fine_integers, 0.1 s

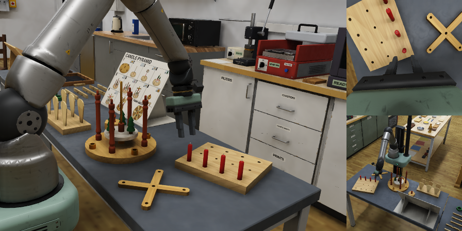R 548 64 117, 0 -25 -97, -100 -1 0, 36. Base. Camera -87 -685 494, 58 75 -31, 80 -60 5
54836,6356,11723,20923,-20787,2689,3607,0,0,0

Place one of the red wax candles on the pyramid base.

54877,5794,10623,20881,-20860,2756,3607,4,3,1
